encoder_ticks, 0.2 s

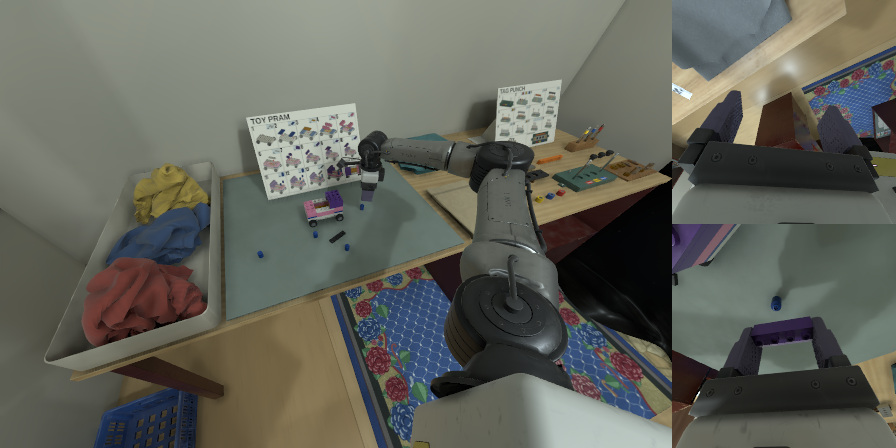R joints 80 100 -89 88 -88 80 -26, 315 -706 90, 0 0 -100, 25 -97 0, 62. L joints 2 114 10 116 117 -90 28, 365 446 307, 0 0 -100, 0 -100 0, 94. Torso joints 230. Head -69 47. Camera 189 -74 599, 25 -63 -73, -93 -36 0
2955,3185,1033,3052,1048,2963,1748,62,2072,3349,2162,3371,3380,1028,2365,94,230,1267,2583

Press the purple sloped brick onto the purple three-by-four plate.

2967,3124,1091,3066,1033,3032,1683,54,2074,3348,2161,3371,3380,1027,2365,94,229,1267,2583
